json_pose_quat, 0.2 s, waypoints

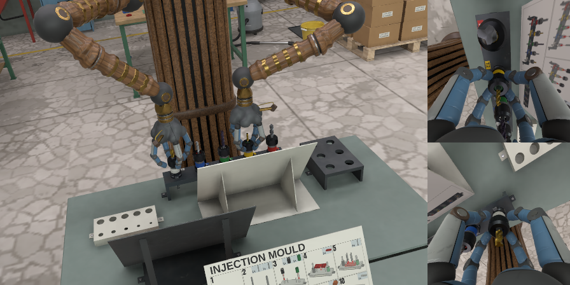R 416 -198 978, 0 0 -100, -96 -27 0, 57, tips 0 -38 179, 39 0 179, 0 38 179, -39 0 179. L 414 101 978, 1 0 -100, 77 64 1, 42, tips 0 31 179, 31 0 177, 1 -31 178, -31 0 178. Base. Camera 1786 -268 1884, -84 14 -53, 23 97 -10
{"right": {"position": [0.416, -0.198, 0.978], "rotation": [0.001, -0.797, 0.604, 0.002], "gripper": 0.057, "thumb": [0.000, -0.038, 0.179], "index": [0.039, 0.000, 0.179], "middle": [0.000, 0.038, 0.179], "ring": [-0.039, 0.000, 0.179]}, "left": {"position": [0.414, 0.101, 0.978], "rotation": [0.002, 0.424, 0.905, 0.003], "gripper": 0.042, "thumb": [0.000, 0.031, 0.179], "index": [0.031, 0.000, 0.177], "middle": [0.001, -0.031, 0.178], "ring": [-0.031, 0.000, 0.178]}, "base": [0.000, 0.000, 0.000]}

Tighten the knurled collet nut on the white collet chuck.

{"right": {"position": [0.416, -0.198, 0.979], "rotation": [0.001, -0.903, 0.429, 0.003], "thumb": [0.000, -0.039, 0.179], "ring": [-0.038, 0.000, 0.179]}, "left": {"position": [0.414, 0.101, 0.979], "rotation": [0.002, 0.600, 0.800, 0.001], "gripper": 0.027, "thumb": [0.000, 0.018, 0.173], "index": [0.017, 0.000, 0.171], "middle": [-0.001, -0.012, 0.169], "ring": [-0.016, 0.000, 0.171]}}
